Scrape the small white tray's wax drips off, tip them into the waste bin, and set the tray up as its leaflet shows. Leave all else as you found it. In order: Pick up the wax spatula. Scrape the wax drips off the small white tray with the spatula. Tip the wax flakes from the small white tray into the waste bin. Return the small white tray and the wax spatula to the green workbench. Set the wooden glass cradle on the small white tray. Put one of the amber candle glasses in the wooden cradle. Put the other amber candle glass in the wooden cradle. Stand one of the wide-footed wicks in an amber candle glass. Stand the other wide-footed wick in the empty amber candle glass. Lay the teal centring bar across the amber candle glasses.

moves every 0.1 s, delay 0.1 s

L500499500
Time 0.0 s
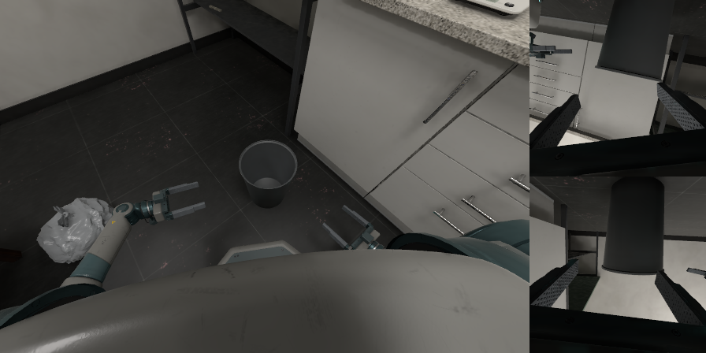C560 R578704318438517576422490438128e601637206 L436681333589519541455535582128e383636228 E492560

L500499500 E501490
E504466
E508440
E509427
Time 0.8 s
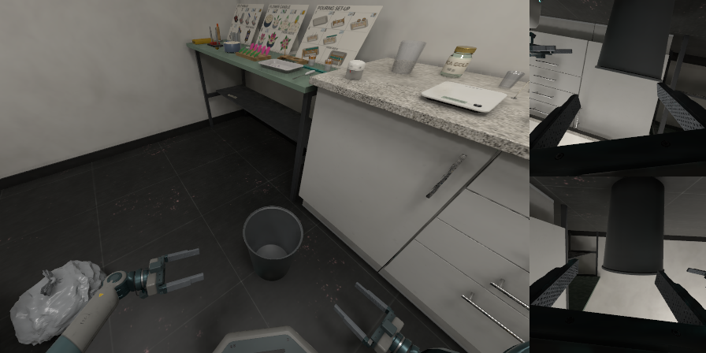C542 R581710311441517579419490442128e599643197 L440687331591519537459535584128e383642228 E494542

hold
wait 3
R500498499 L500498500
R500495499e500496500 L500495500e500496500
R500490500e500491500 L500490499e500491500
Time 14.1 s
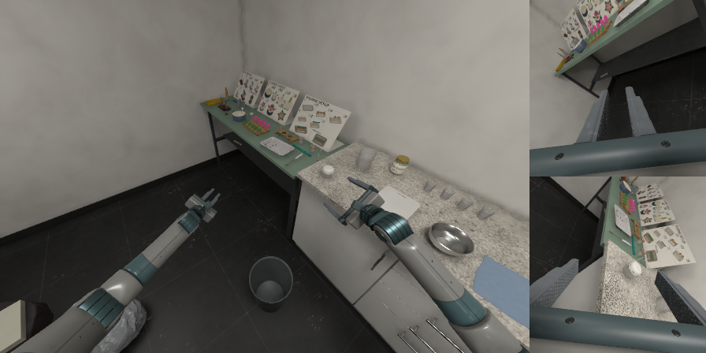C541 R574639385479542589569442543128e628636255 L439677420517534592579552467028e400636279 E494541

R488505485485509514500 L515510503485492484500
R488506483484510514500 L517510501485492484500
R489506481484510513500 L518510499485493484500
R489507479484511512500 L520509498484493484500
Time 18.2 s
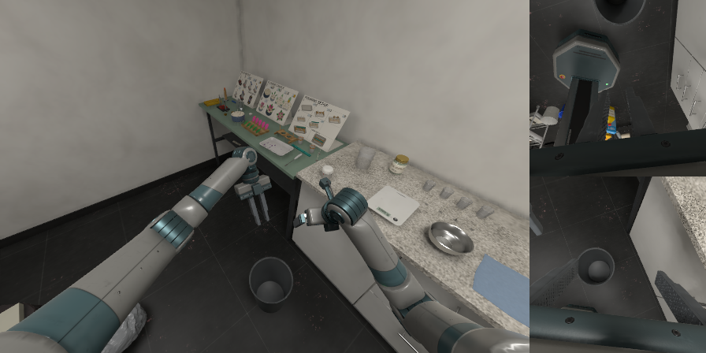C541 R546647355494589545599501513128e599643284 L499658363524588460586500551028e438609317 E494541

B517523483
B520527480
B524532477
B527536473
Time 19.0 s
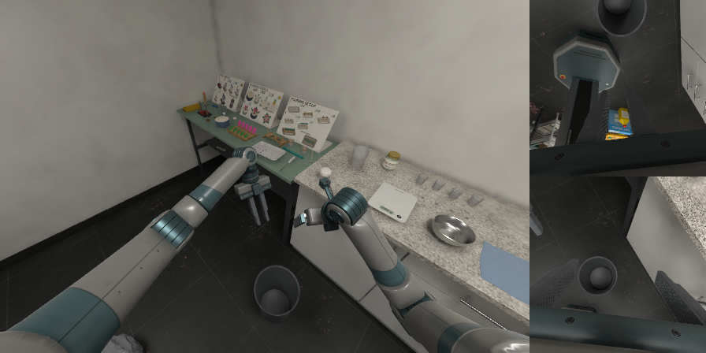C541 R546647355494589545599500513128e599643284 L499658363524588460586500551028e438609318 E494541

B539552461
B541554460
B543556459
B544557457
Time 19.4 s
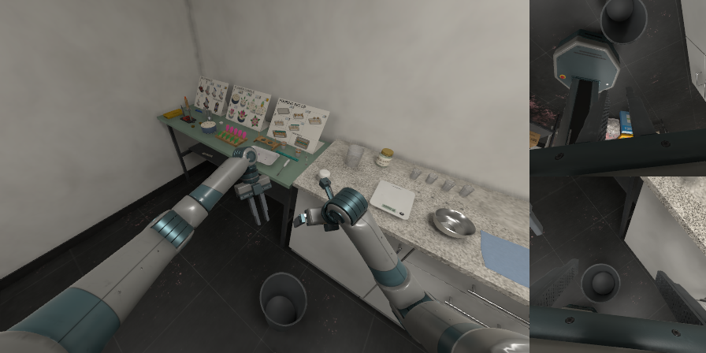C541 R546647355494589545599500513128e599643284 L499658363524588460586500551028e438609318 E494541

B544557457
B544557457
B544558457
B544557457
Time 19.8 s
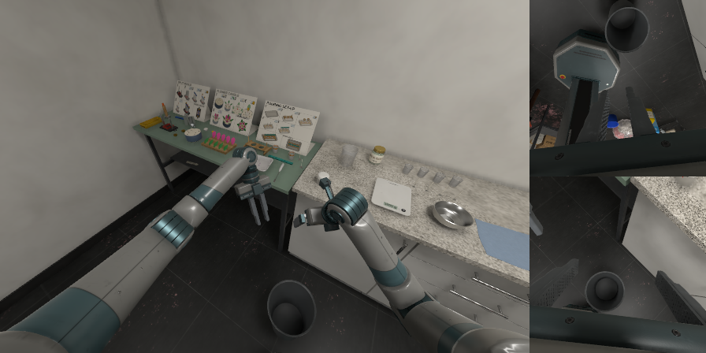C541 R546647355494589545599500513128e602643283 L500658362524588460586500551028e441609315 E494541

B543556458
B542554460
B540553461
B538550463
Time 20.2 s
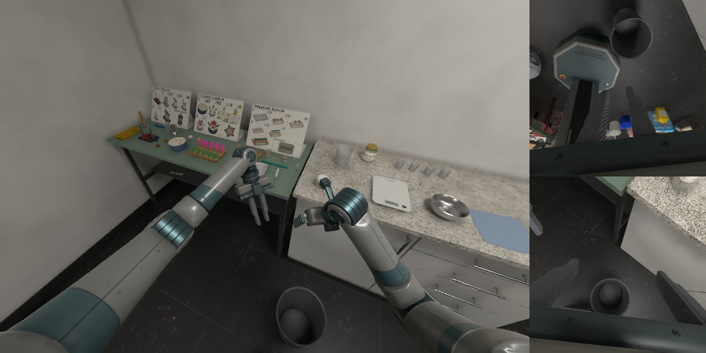C541 R546647354494589545599500513128e600643283 L500658362524588460586500551028e439609317 E494541

B536547465
B533544467
B530541470
B528537473
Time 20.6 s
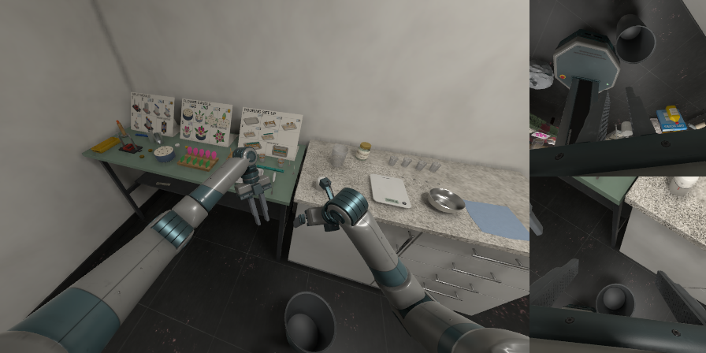C541 R546647354494589545599500513128e600643283 L500658362524588460586500551028e439609317 E494541

B525532476
B521528479
B517524483
B513519486
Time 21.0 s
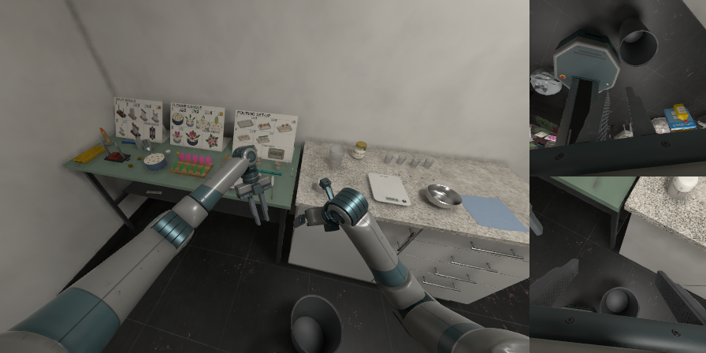C541 R547647354494589545599500513128e600643283 L500658362524588460586500551028e439609317 E494541

B510513490
B506508494
B503504497
B503504497
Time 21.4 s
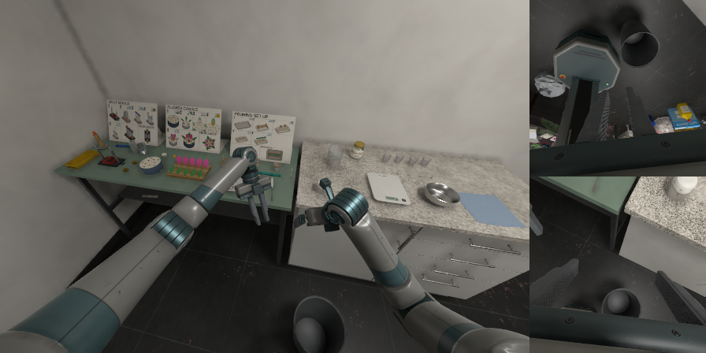C541 R547647354494589545599500513128e600643283 L500658362524588460586500551028e439609317 E494541

B508507493
B515512488
B522518483
B527523479
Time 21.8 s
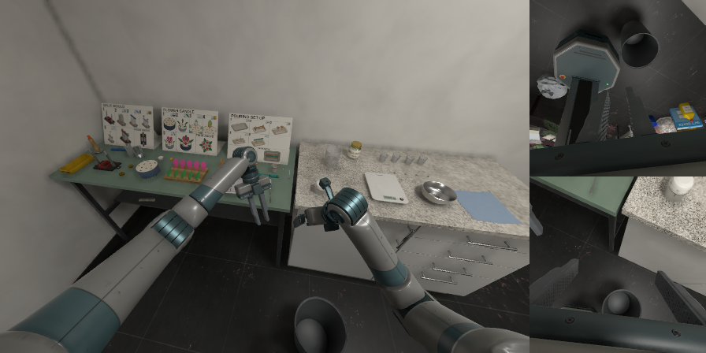C541 R546647355494589545599501513128e598643285 L499658363524589460586500551028e437609319 E494541

B533527475
B538530470
B542534466
B545537464
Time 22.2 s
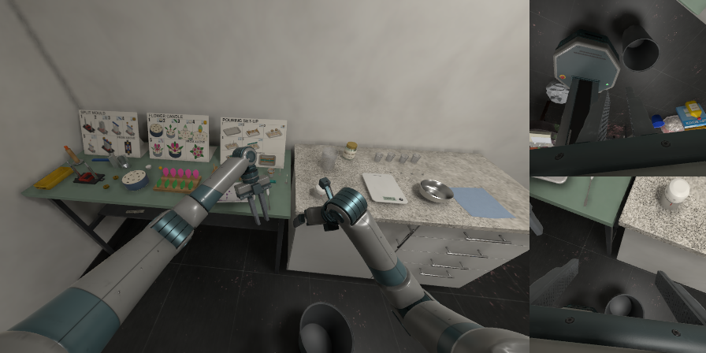C541 R546647355494589545599500513128e599643284 L499658363524588460586500551028e438609318 E494541

B549539461
B552541459
B554543458
B555544457
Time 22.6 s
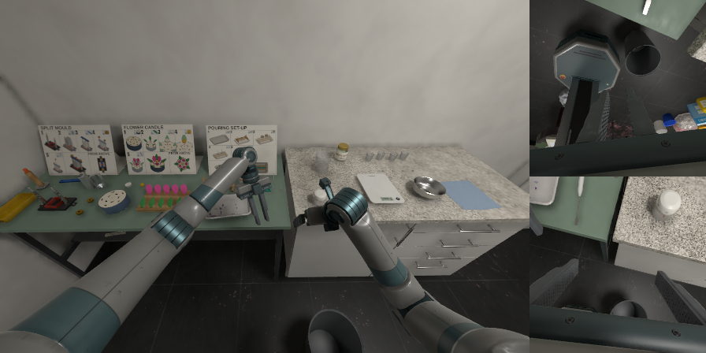C541 R546647355494589545599500513128e599643284 L499658363524588460586500551028e439609318 E494541

B556544456
B555544456
B554543458
B552542459
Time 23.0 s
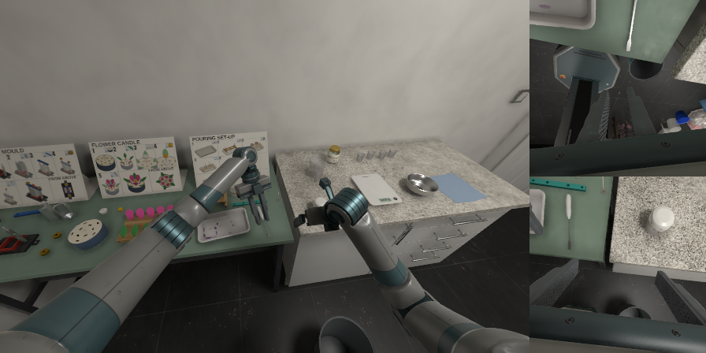C541 R546647354494589545599500513128e601643282 L500658362524588460586500551028e440609314 E494541

B549540461
B546537464
B542534467
B538530470
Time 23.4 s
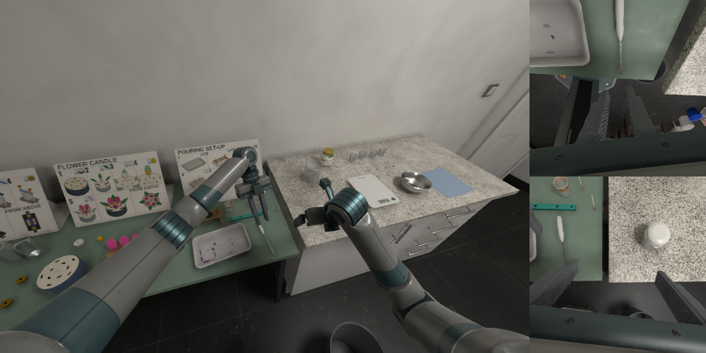C541 R547647354494589545599500513128e600643283 L500658362524588460586500551028e439609317 E494541

B533526474
B527522478
B521518483
B515513488
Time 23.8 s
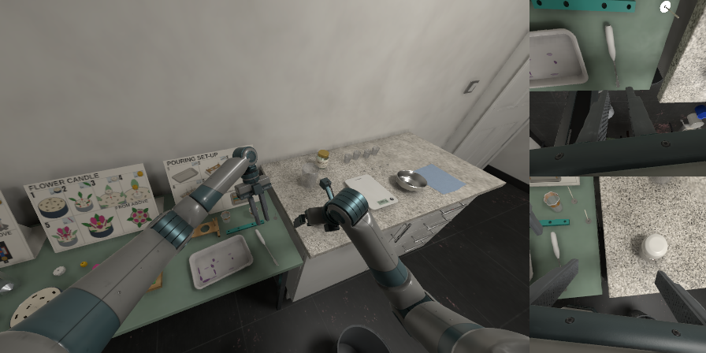C542 R547647354494589545599500513128e600643282 L500658362524588460586500551028e439609316 E494541

B508508493
hold
hold
hold
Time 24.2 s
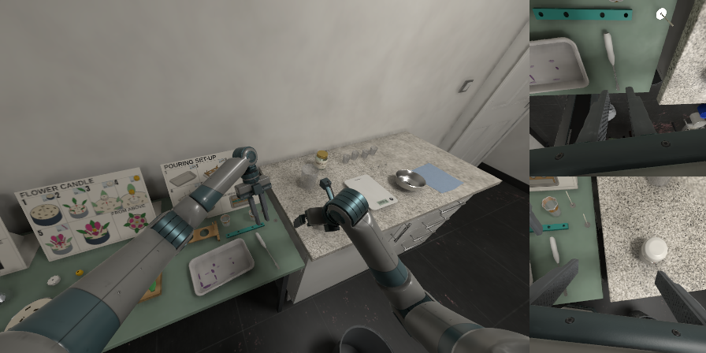C541 R546647354494589545599500513128e599643283 L500658362524588460586500551028e439609317 E494541

hold
hold
hold
hold
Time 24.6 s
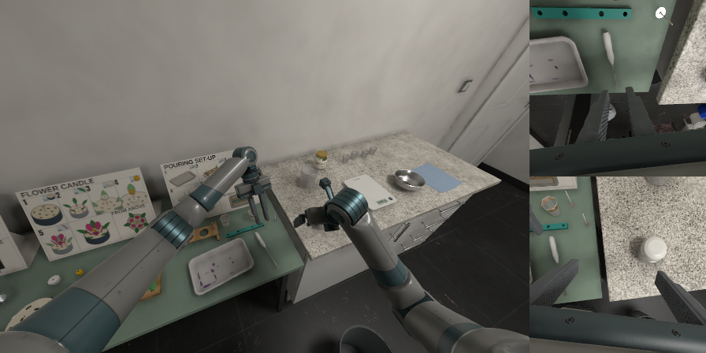C541 R546647354494589545599500513128e599643283 L499658362524588460586500551028e439609317 E494541

hold
hold
hold
hold
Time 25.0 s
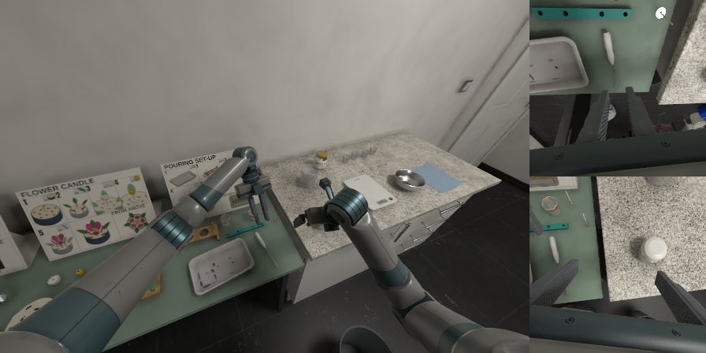C541 R546647354494589545599500513128e599643283 L499658362524588460586500551028e438609317 E494541

L499507498e498498501
L499516496e494498501
L498529495e491498500
L497538494500499500500e494503498
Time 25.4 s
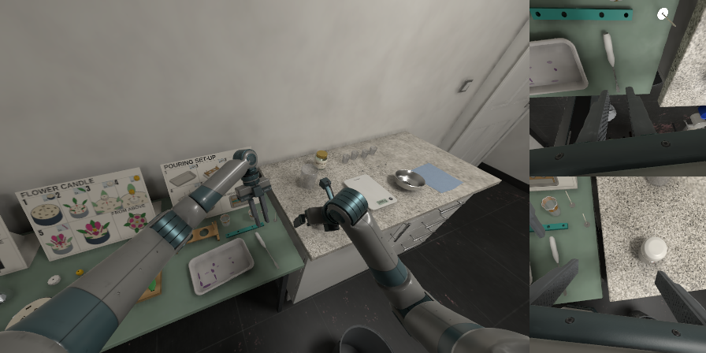C541 R546647354494589545599500513128e599643283 L500662362524588460586500551028e437609317 E494541

L496543494
L497545493
L498543494500499499500
L499542494
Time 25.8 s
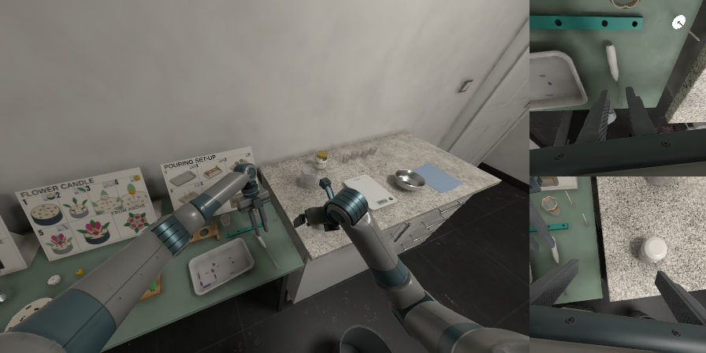C541 R546647354494589545599500513128e599643283 L499677360524588460585500552028e436612316 E494541

L499537496
L499530498
L499521499
L499512499
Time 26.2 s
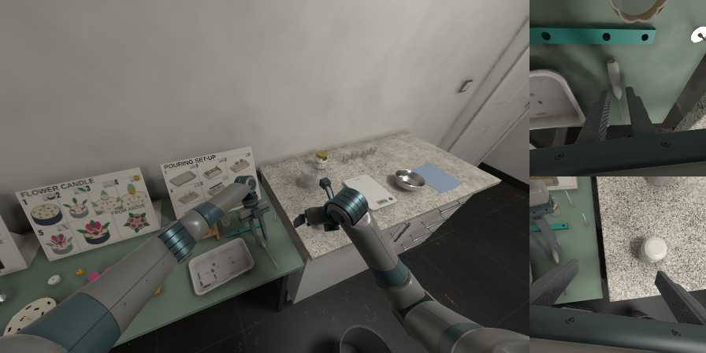C541 R546647354494589545599500513128e599643283 L499691359525588459585500552028e441616313 E494541

L499505499
hold
hold
L499499499501500500472
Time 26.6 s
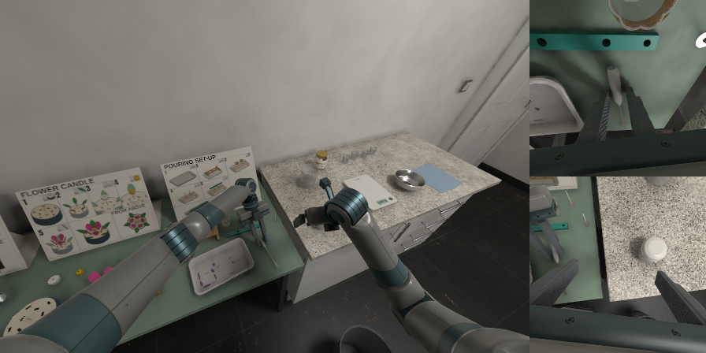C541 R546647354494589545599500513128e599643283 L499692359525588460585500552028e441616313 E494541

hold
hold
hold
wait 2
R488496500499499501460e504490514 L499488498
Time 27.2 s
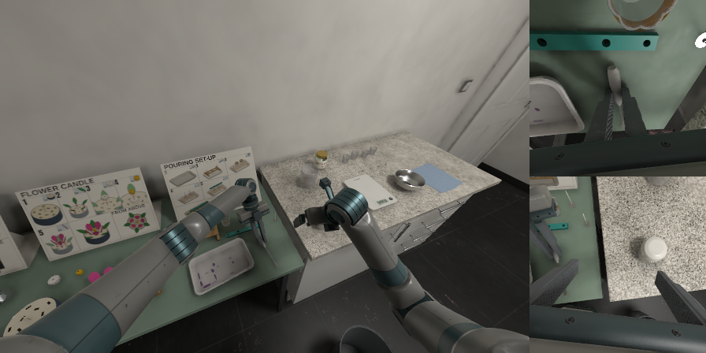C541 R546647354494589545599500513128e599643283 L499693359525588460585500552015e441616313 E494541

R477492502497497502460e505482528 L498476498
R466486509494495503460e501473545 L493463498503502502500
R464483517492493504500e496469551 L485456496507504504500
R484485527491492504500e515460545 L472458493511506507500
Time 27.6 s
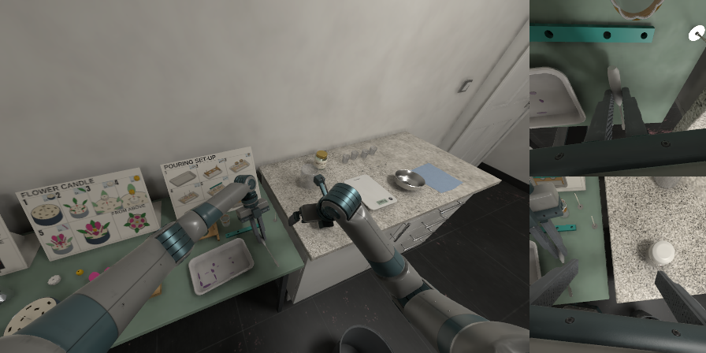C541 R538644357490591541599503516127e599635296 L497684359523590462586500552015e434616313 E494541

R504490531490491505460e535453534 L462464490514508508500e450495496
R499494522490492505460e531456529 L455470487515509508500e443487497
R476496509490492505460e510464530 L453473486516510508500e441484495
R453498495491492505479e492470533 L451476486516509507500e444485491
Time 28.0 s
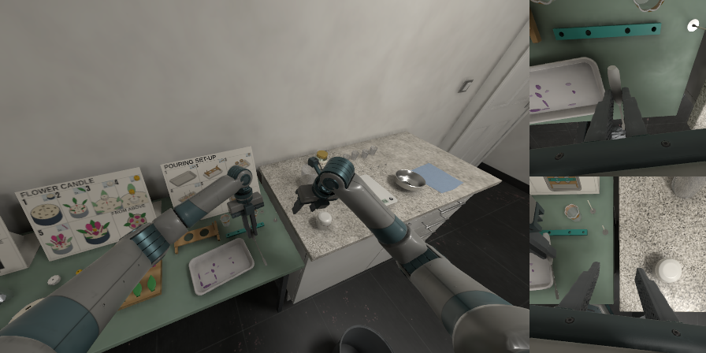C541 R535641366482594528596510525034e607620308 L484671356511597478590500543015e414613310 E494541

R441500486491491504500e485471535 L449477486516509507500
R439503482490492504500e477478531 L449478487516509507500
R440505481490492504500e466490525 L451478487517509507500
R441510483490492504500 L452477488517509506500
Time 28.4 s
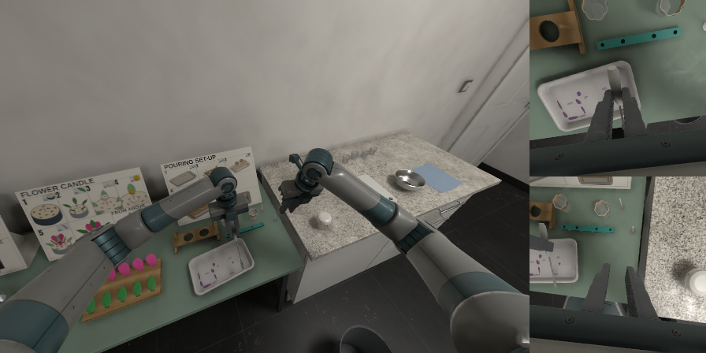C541 R516642362476596515593518533026e600613319 L467663352501600499595500533015e395609304 E494541

R441515485490491503500 L452477487518510505500
R443521487490492503500 L452477487518510505500
R445525490490492503500 L453477487518509504500
R448529492490492503500 L454476488518509504500
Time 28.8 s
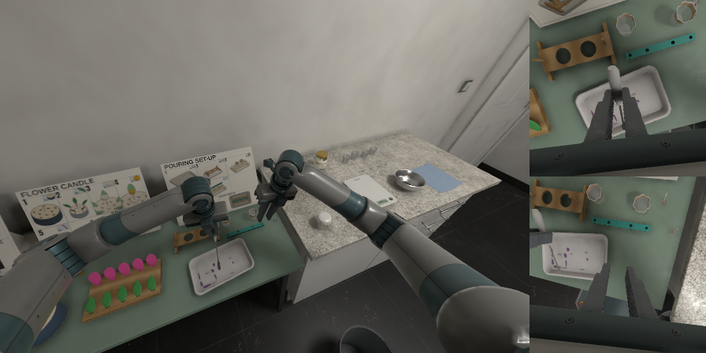C541 R498647357472596502589525539026e587615323 L452656348496598519597500522015e381605297 E494541

R452532494491492502500 L456476488518509503500
R461529496493494502500 L463479490515507502500
R472523498495495501500 L472484491511506502500
R485514499497497501500 L485490495507503501500
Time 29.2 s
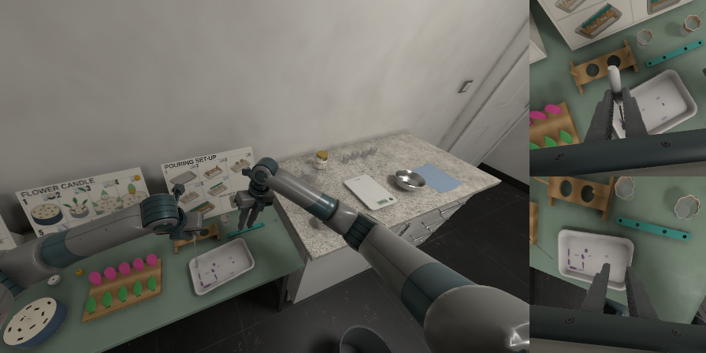C541 R479659355471595486584533544026e570618324 L436648344496591541599500511015e362598279 E494541

hold
L500498499
hold
hold
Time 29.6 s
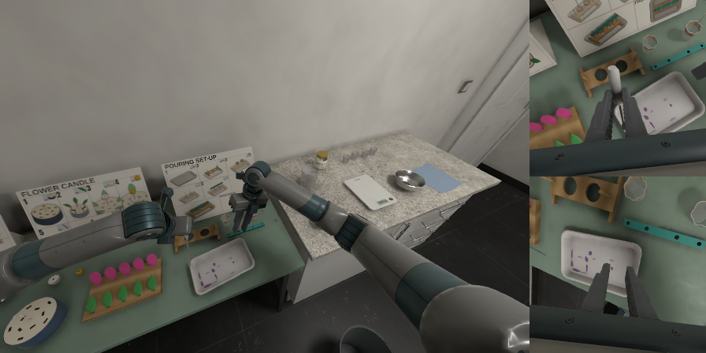C541 R476662355471594483583534545026e567618324 L433646343496589546600500509015e359597277 E494541

hold
hold
L502500499
hold
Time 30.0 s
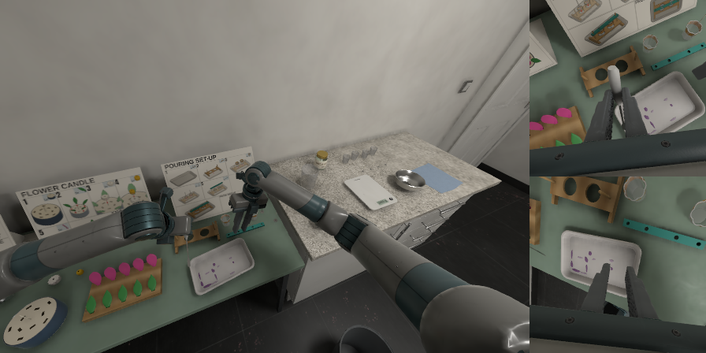C541 R476662355470594484583534545026e568619324 L432646343496589545600500509015e359598277 E494541

hold
hold
hold
R505506495 L506502504498498500500
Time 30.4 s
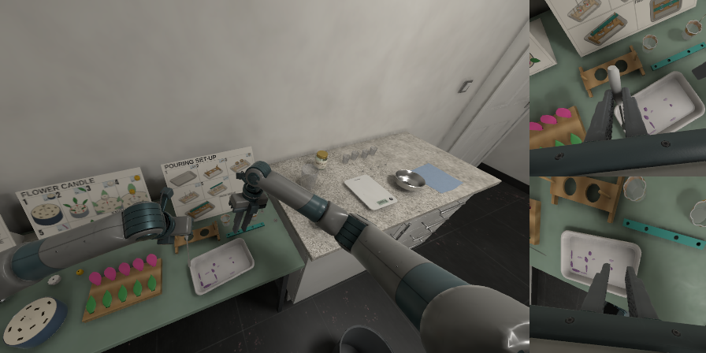C541 R476662355470594484583534545026e567619324 L433647343496589545600500509015e360598277 E494541

R510514491 L512505509495495500500
R516526485 L520509517491491499500e529508534
R520533482500500501500 L527512522488488499500e538509542
R522538479 L530514525486487498500
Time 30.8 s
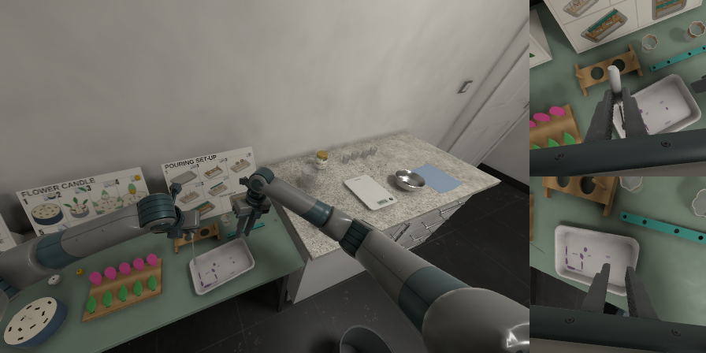C541 R481670351470594484583534545026e573623320 L438650348493593536598500519015e368600287 E494541

R522539480 L531516525486486497500
R515538483 L530516525487486496500
R508536489 L530518523487486495500
R501532493 L528522522488486495500
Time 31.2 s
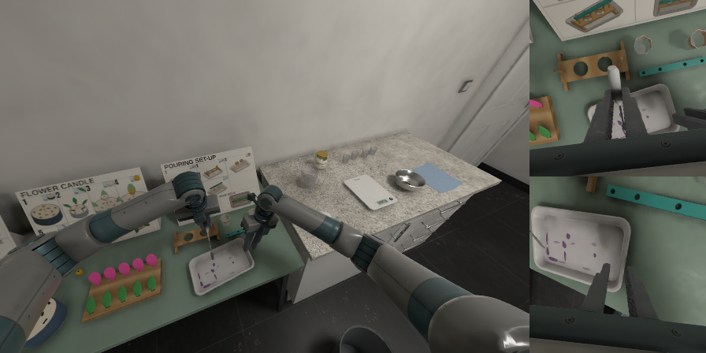C541 R486684345470594484582535545026e578630312 L448656358493598517594501535015e383604299 E494541

R497526496 L525525520489487495500
R496517497 L518527513492490496500
R497510497 L510526506496494497500
L503517501
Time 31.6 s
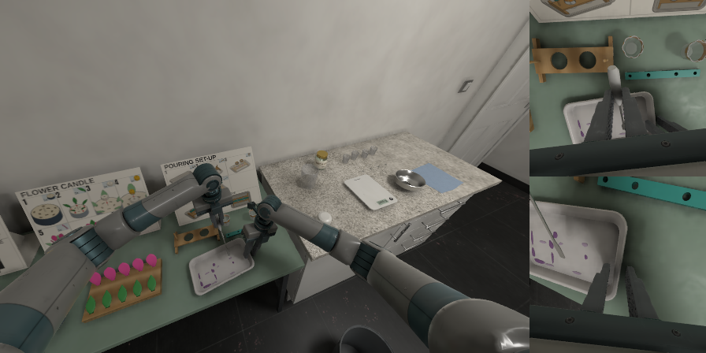C541 R485691344470594483582534545026e577632309 L455666363496600505588501547015e394608304 E494541

R499501498 L500508498
L500501498500500500500
hold
hold
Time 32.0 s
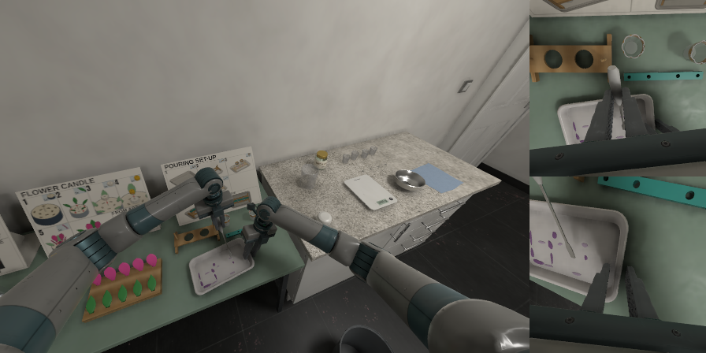C541 R485692344470594484582534545026e577632310 L455668363497600505588500548015e395609304 E494541

hold
R500499499500500500474
hold
hold
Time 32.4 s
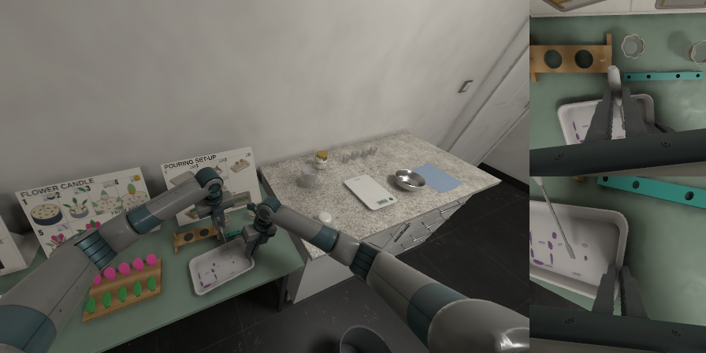C541 R485692344470594484582534545009e577632310 L455668363497600505588501548015e395609304 E494541

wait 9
L501507500501500500500
L501514500502500500500
L501518500
L500515499
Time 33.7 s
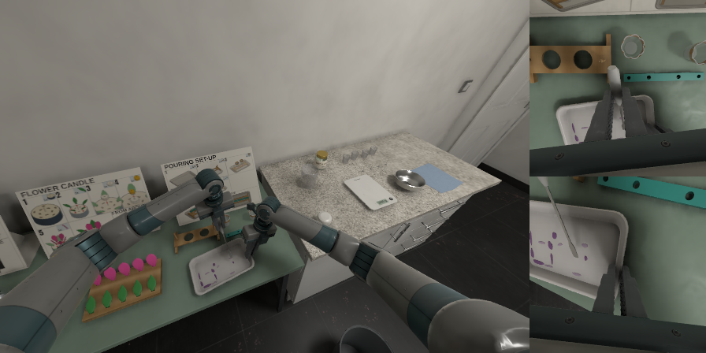C541 R485692344470594484582534545009e577632310 L456671363497600506588500548015e395611302 E494541

L500512499501500500500
L501510498
L502506496
L503503494
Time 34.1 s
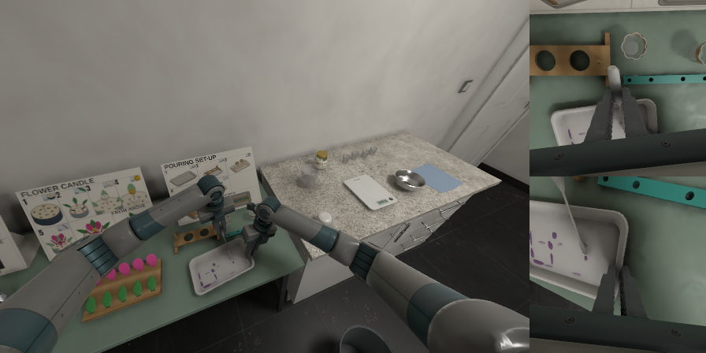C541 R485692344470594484582534545009e577632310 L456676363497600507588500548015e395613301 E494541

L504501492
L504499492
L503495494502500501500e499497502
L501490497504500502500
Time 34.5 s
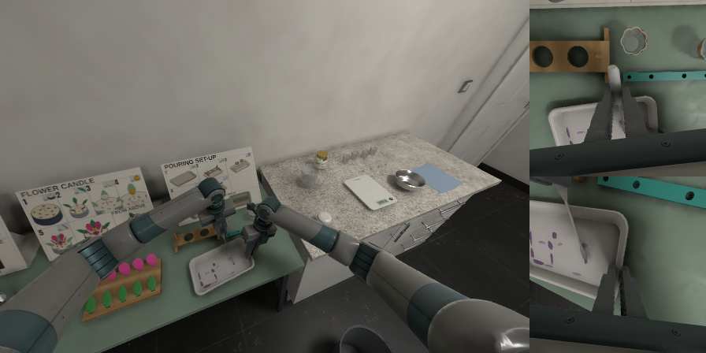C541 R485692344470594484582534545009e577632310 L457677361497600507588500548015e395614301 E494541

L497487503506500503500
L493488508507500504500
L490489512509500505500
L490490512509500505500
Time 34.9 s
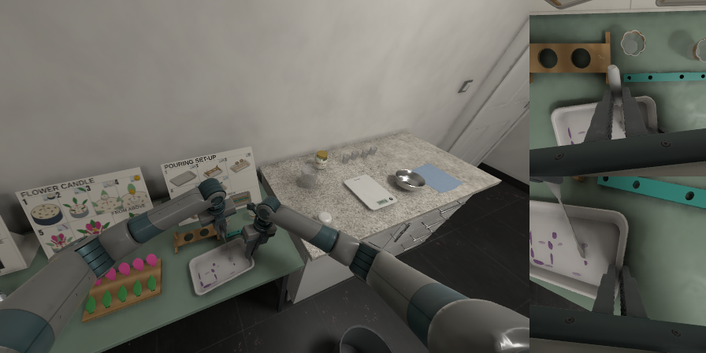C541 R485692344470594484582534545009e577632310 L455673363493599514588499548015e393612301 E494541

L494495508507500504500
L498501503
L501504498
L503502494
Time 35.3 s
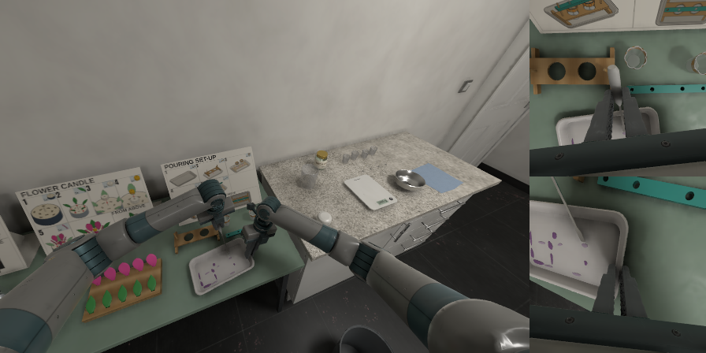C541 R485692344470594484582534545009e577632310 L453672366489597521588500548015e393612301 E494541

L504500492
L504499491
L503497494
L501493496501502501500
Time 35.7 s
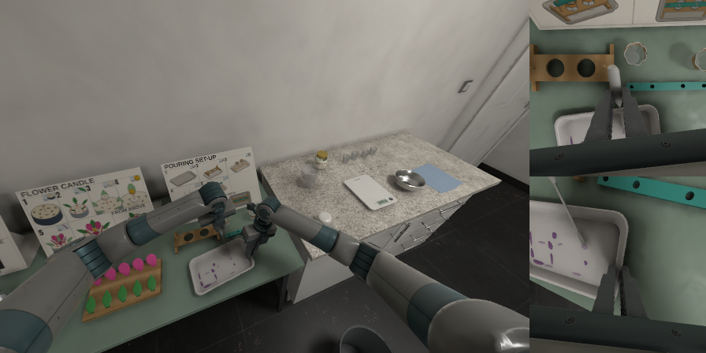C541 R485692344470594484582534545009e577632310 L454672363489597521588500548015e393612300 E494541

L495493496501507501500
L489496493501514500500
L485498490500519500500
L484500489500520500500
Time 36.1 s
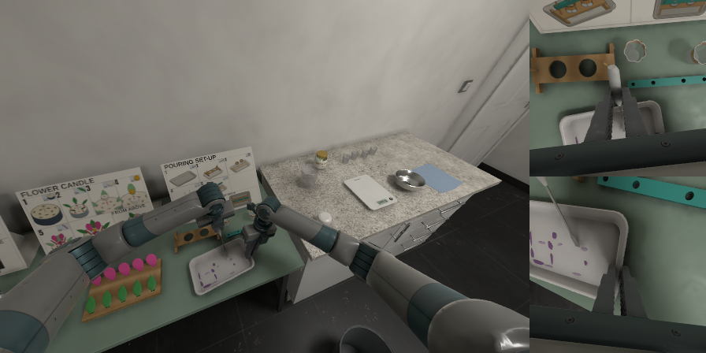C541 R485692344470594484582534545009e577632310 L452671362490597524592500538015e387611297 E494541

L489502492500514500500
L495505495
R501499499 L500504496
L502502494
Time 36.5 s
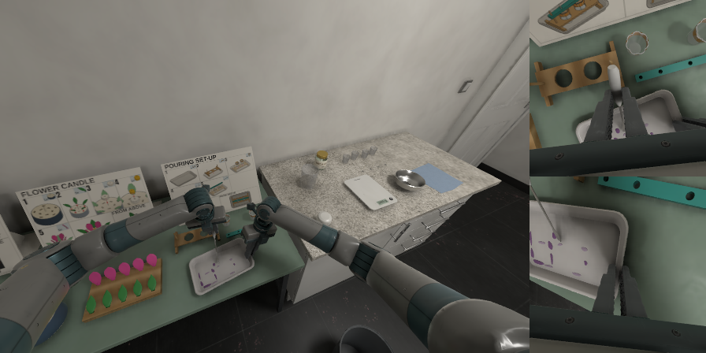C541 R485692344470594484582534545009e577632310 L449672360494597525597500523015e383609295 E494541

L503501492
L502500491
L502497493
L500494494501500500500
